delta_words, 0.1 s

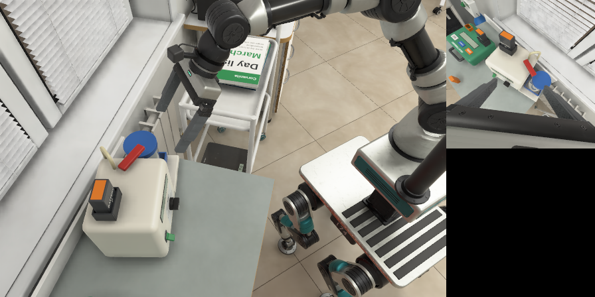R -129 611 508, -48 85 -22, -41 0 91, 128. Camera 1808, -1 81 59, 100 1 0

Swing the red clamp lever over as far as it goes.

done
